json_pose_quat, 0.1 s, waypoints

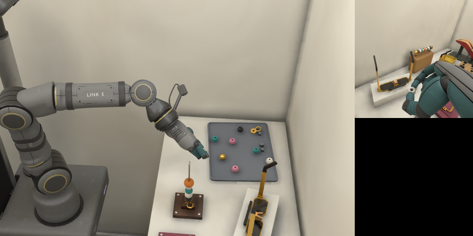R 499 -44 1014, 57 19 -80, 38 -92 6, 5, tips 14 26 91, 15 49 92, 6 37 53. Base. Camera 489 -868 1824, -6 76 -65, 100 7 0
{"arm": {"position": [0.499, -0.044, 1.014], "rotation": [0.035, -0.928, -0.194, -0.317], "gripper": 0.005, "thumb": [0.014, 0.026, 0.091], "index": [0.015, 0.049, 0.092], "middle": [0.006, 0.037, 0.053]}, "base": [0.000, 0.000, 0.000]}

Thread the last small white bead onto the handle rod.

{"arm": {"position": [0.465, -0.065, 1.013], "rotation": [0.041, -0.925, -0.211, -0.313], "gripper": 0.000, "thumb": [0.016, 0.032, 0.088], "index": [0.017, 0.043, 0.088], "middle": [0.006, 0.036, 0.054]}, "base": [0.000, 0.000, -0.001]}
